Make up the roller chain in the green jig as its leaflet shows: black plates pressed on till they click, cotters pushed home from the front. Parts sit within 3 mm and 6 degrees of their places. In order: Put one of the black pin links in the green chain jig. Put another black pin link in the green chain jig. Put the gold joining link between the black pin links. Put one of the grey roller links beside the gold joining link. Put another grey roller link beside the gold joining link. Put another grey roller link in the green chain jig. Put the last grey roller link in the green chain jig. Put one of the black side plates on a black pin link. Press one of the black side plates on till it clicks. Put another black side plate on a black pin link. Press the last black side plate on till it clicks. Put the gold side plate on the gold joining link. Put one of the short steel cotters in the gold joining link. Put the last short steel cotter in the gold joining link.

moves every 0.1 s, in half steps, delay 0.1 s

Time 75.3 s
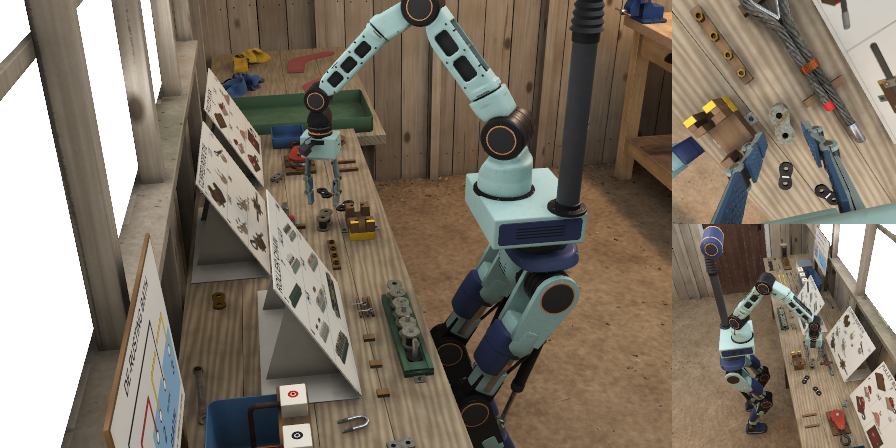C527 R484725735500600500403500525056e548596719

R499504498500500500485
R500520497500498500500
R501536494500496500483
R501540494
R500538497
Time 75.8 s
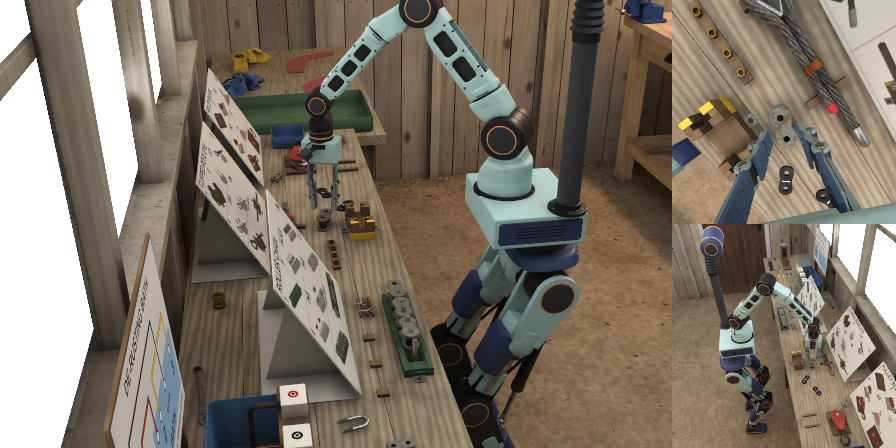C527 R484730734500600500403500523038e545598720

R500528500
R500518500
R500508500
hold
hold
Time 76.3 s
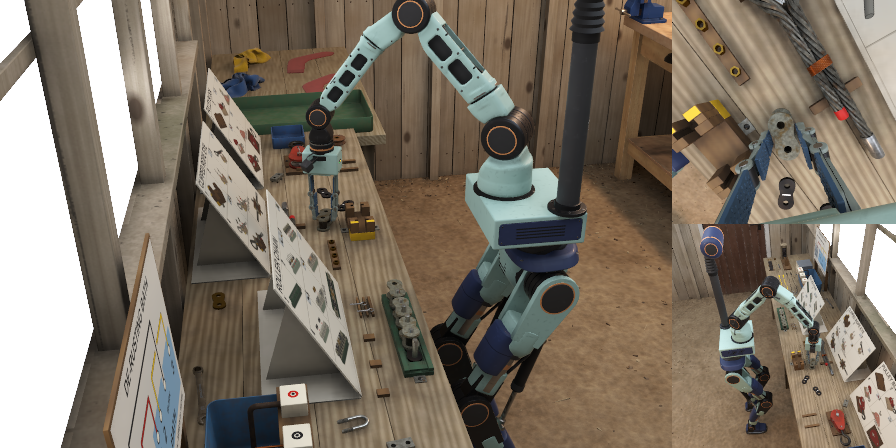C527 R484736734500600500403500523038e542601721

R500500500500500500481
hold
hold
hold
hold
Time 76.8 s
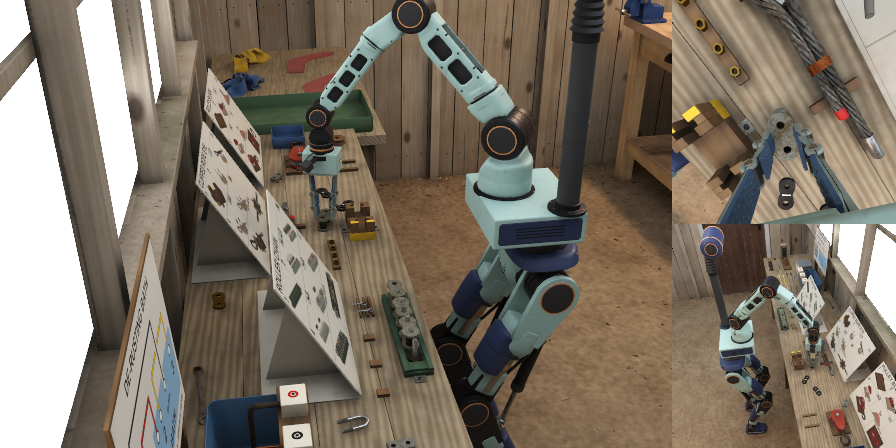C527 R484736734500600500403500523029e542601721

hold
hold
hold
R500472500
R502442499
R503410490500498500500
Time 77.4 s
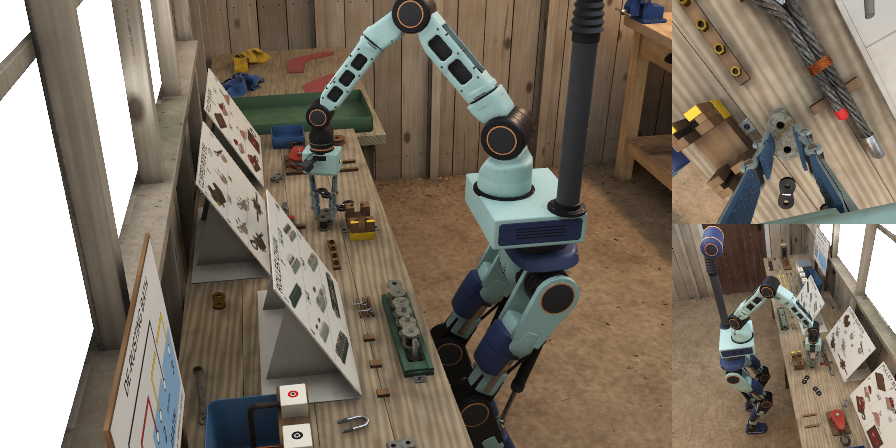C527 R484732734500600500403500523029e545598720

R507402475
R517420441502496499500
R529456407502494499500
R533482385500494500500
R533494382500494500500
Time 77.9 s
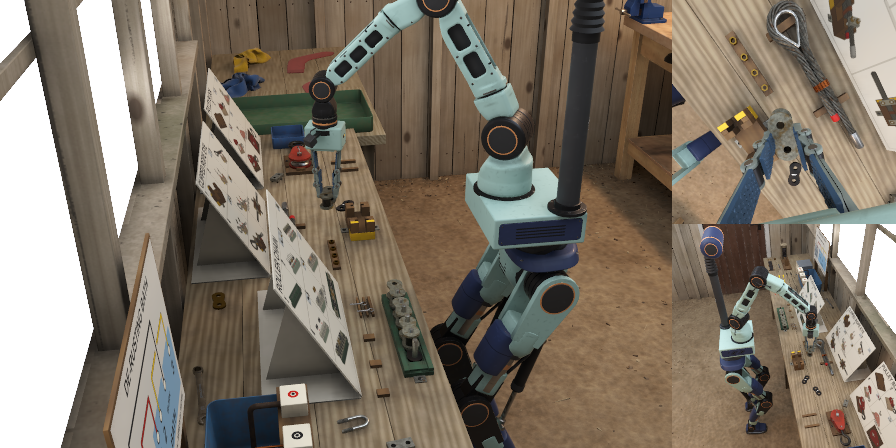C527 R489714718500600501402500520029e558588708

R535500381499492498500
R535500381499492498500
R534500384499494498500
R536500380497494500500
R535498381497492500500
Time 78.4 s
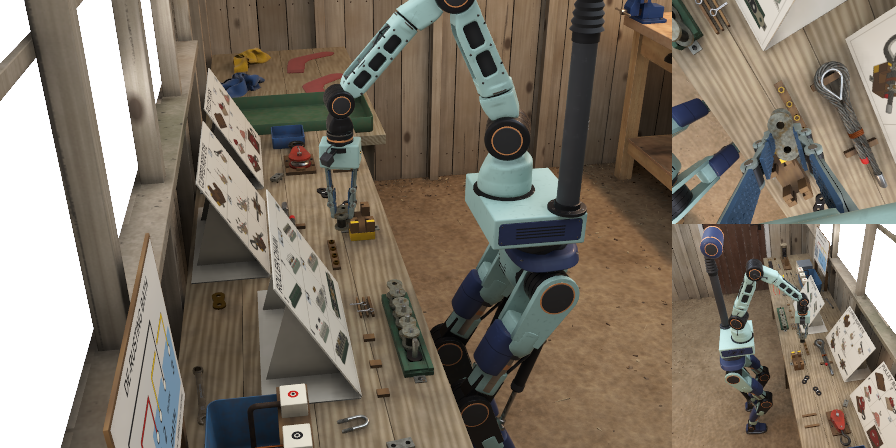C527 R498714686500600501401500514029e562584698

R535498381499492498500
R533498382500492500500
R535498381498494501500
R535498381497494500500
R533500382499492498500
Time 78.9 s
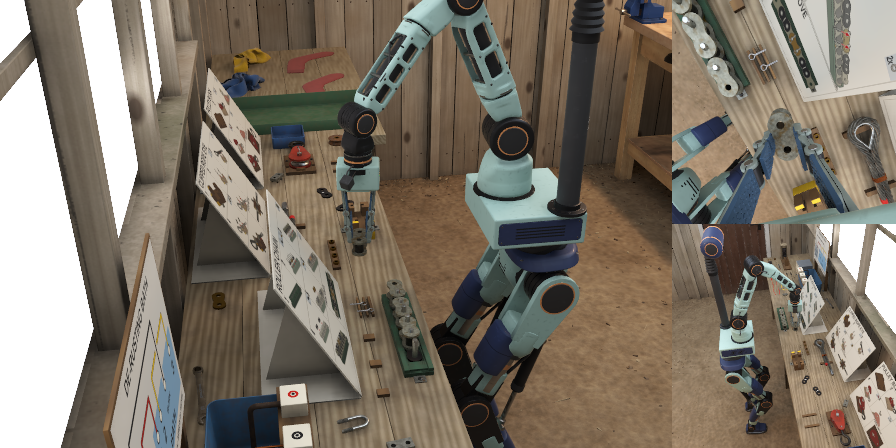C527 R507714654500600501400500507029e562585688

R533500382499492498500
R535498381498494501500
R535496381498494501500
R536498383497492500500
R533498382497492500500
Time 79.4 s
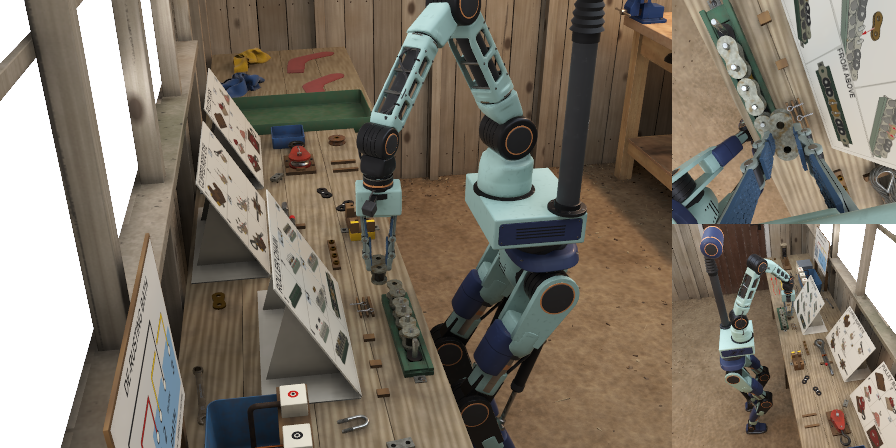C527 R516714621500600501400500500029e557589674

R533498382499494498500
R535498381500494500500
R535500381498492501500
R533500385496492501500
R531502396497494500500
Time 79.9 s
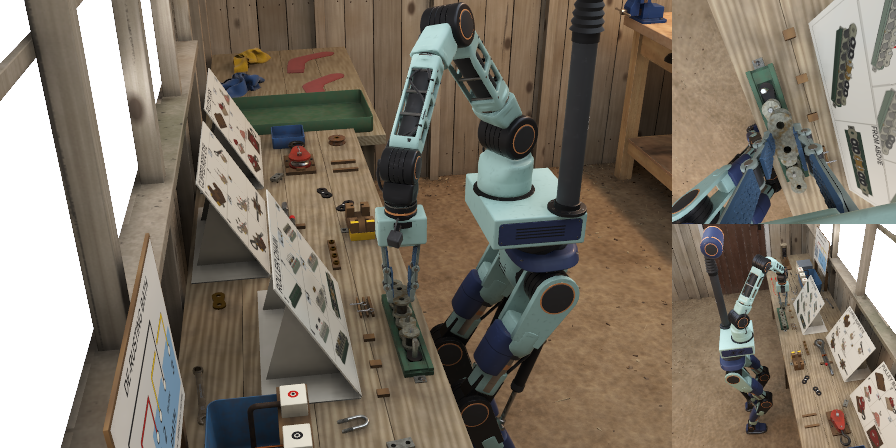C527 R525714589500600501400500493029e553599656

R522512422
R514522448498496501500
R505516476497498500500
hold
hold
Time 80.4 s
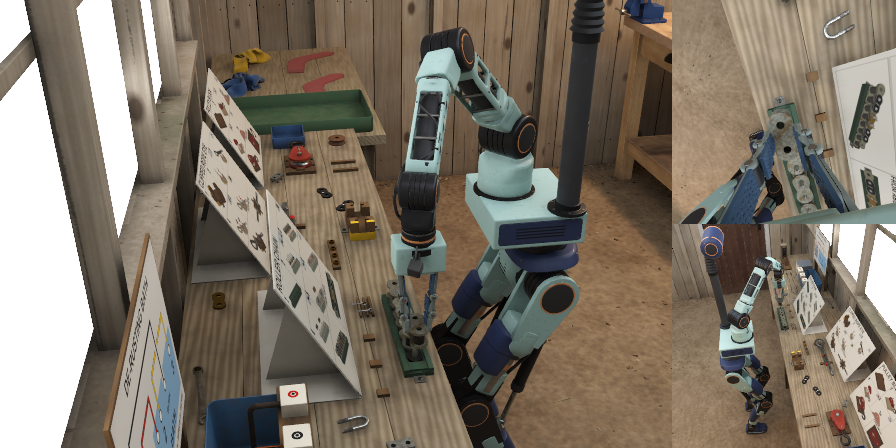C527 R529718573500600501400500490029e552605648

hold
R500508500
R501518502
R501520502
R501514502
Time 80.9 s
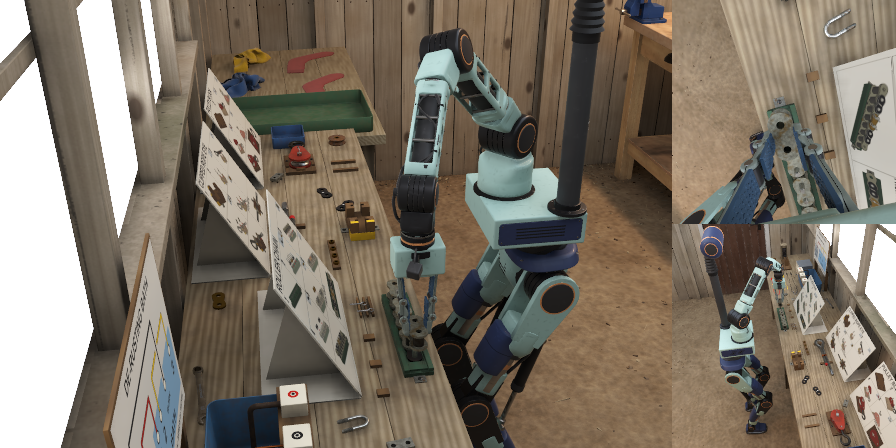C527 R530720574500600500400500490029e551606647

R500510500
R500510500
hold
hold
hold
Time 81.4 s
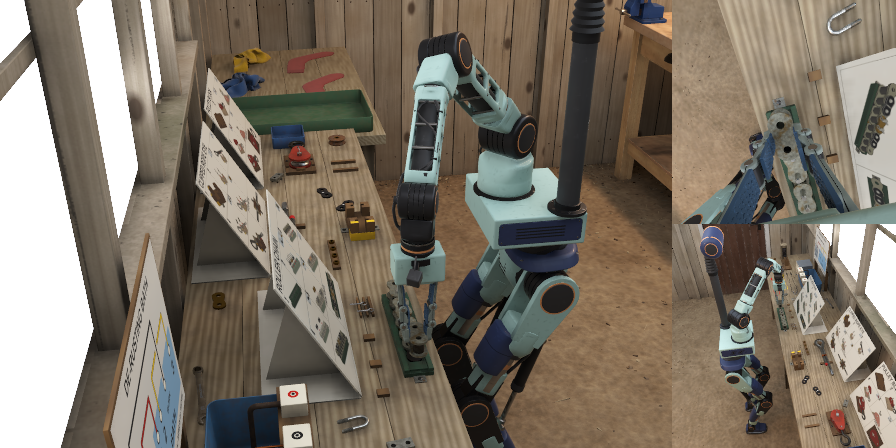C527 R529723574500600500400500490029e551607646

hold
hold
R500518500
R500536500
R500538500500502500500
R500528500
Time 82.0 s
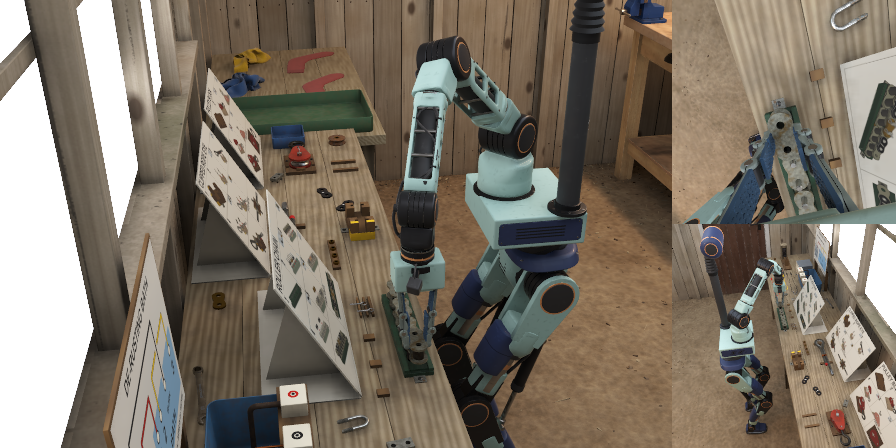C527 R529729574500600500400500491029e550610644

R500520500
R500514500
hold
R500500500
hold
